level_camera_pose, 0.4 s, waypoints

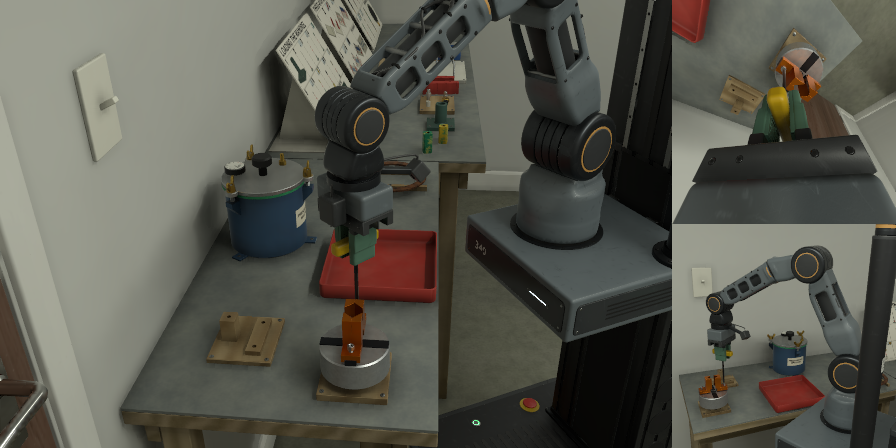R 10 480 794, 1 100 0, 62 0 -78, 15. Base. Camera 679, -2 48 87, 100 4 0
R502620449501600500562500422015 B500500500

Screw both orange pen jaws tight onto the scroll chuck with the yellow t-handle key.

R502620449500600500600500508000
